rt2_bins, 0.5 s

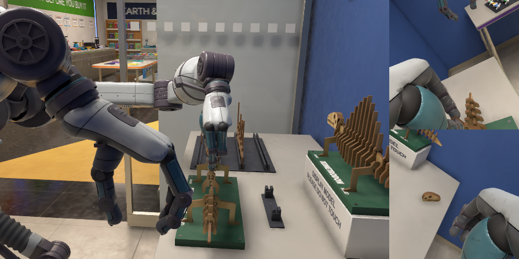R 652 -519 248, 0 -1 -100, 100 0 0, 50, tips 22 23 153, 30 93 155, 6 94 154. L 749 -180 197, 0 -7 -100, -19 98 -6, 0, tips 21 -47 153, 25 -69 155, 9 -56 78. Base. Camera 754 -917 489, -6 96 -28, 100 7 1

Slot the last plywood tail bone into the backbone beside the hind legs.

0 128 128 128 128 128 128 147 128 128 128 128 128 128 128 128 128 128 125 113 127 128 127 255 128 128 128 128 128 128 128 128 128 128 128 128
